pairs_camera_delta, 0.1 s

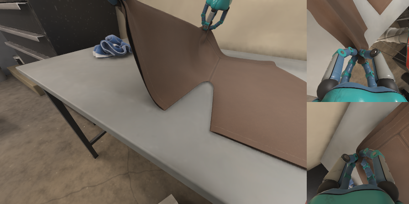R 227 -319 474, -2 38 93, -54 77 -33, 3, tips 0 -3 123, 13 0 122, 0 14 121, -8 0 124. L -62 -181 192, 25 84 49, 80 11 -59, 2, tips 0 10 122, 11 0 121, 0 -6 123, -10 0 123. Base. Head -29 40. Camera 978, 0 -77 -64

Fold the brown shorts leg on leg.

R: position x=+12 y=-3 z=-10 rotation rx=+3.7 ry=+0.0 rz=-0.1 grip=-3 thumb thumb_x=+0 thumb_y=+24 thumb_z=-20 index index_x=-31 index_y=+0 index_z=-24 middle middle_x=+0 middle_y=-30 middle_z=-22 ring ring_x=+35 ring_y=+0 ring_z=-32 | L: position x=+18 y=-4 z=-20 rotation rx=-1.1 ry=+1.3 rz=-1.5 grip=-2 thumb thumb_x=+0 thumb_y=-22 thumb_z=-16 index index_x=-29 index_y=+0 index_z=-24 middle middle_x=+0 middle_y=+32 middle_z=-29 ring ring_x=+35 ring_y=+0 ring_z=-29 | base forward=+0 left=+0 turn_left=+0.0 | head pan=+0.1 tilt=+0.0
